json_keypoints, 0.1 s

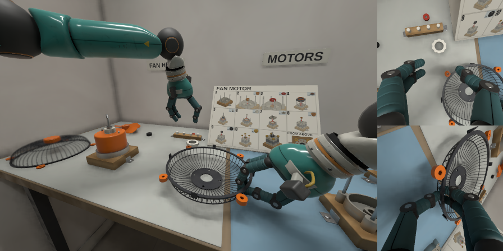R 457 37 39, 17 62 -77, 19 74 64, 0, tips 0 -6 143, 12 6 145, -12 8 146. L 590 271 148, 38 2 -92, 0 -100 -3, 60, tips 0 39 145, 12 -38 147, -12 -38 147. Base. Head 28 17. Camera 190 44 257, 84 45 -29, 47 -88 0
{"right": {"points": [437.0, -37.2, 131.5, 454.9, 29.6, 32.9, 458.8, 44.4, 45.7], "thumb": [0.0, -5.6, 143.1], "index": [11.5, 5.9, 145.3], "middle": [-11.5, 8.2, 145.8]}, "left": {"points": [543.8, 268.4, 259.1, 589.9, 231.1, 147.3, 590.1, 311.1, 149.4], "thumb": [0.0, 39.4, 145.4], "index": [11.5, -37.8, 146.8], "middle": [-11.5, -37.8, 146.8]}, "base": [0.0, 0.0, 0.000], "head": [0.492, 0.295]}

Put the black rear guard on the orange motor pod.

{"right": {"points": [436.9, -37.5, 131.5, 454.9, 29.5, 33.1, 458.7, 44.3, 45.9], "thumb": [0.0, 25.9, 119.5], "index": [11.5, -21.6, 128.3], "middle": [-11.5, -21.1, 128.4]}, "left": {"points": [537.5, 209.2, 259.6, 581.6, 166.1, 149.1, 582.5, 246.7, 147.4], "thumb": [0.0, 39.3, 145.6], "index": [11.5, -38.1, 146.9], "middle": [-11.5, -38.1, 146.9]}}
